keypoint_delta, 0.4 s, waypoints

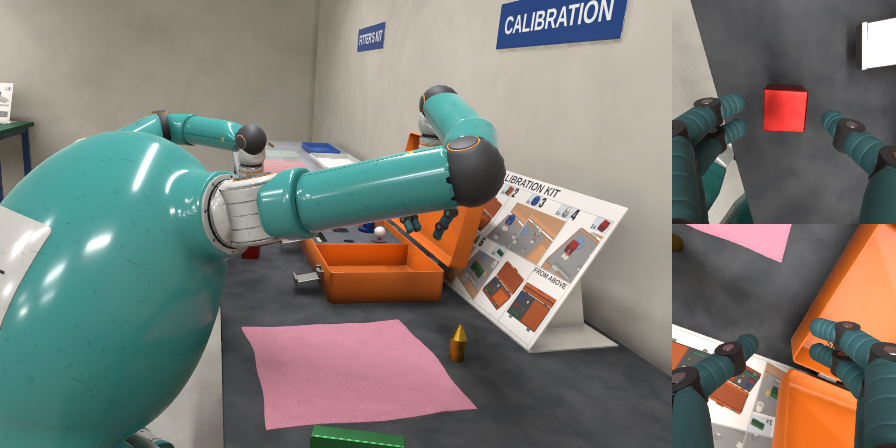R 191 262 1017, 0 100 1, -67 -1 74, 41, tips 0 -30 145, 12 29 146, -12 29 147. L -188 373 1309, 0 99 17, 100 0 1, 61, tips 0 40 145, 12 -39 147, -12 -39 147. Base. Camera 441, 2 25 97, 100 -7 0

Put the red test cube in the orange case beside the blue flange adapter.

R500500500503500497497500503t500500500i500500500m500500500 L499527499504500500495501500t500500500i500500500m500500500 B500500500
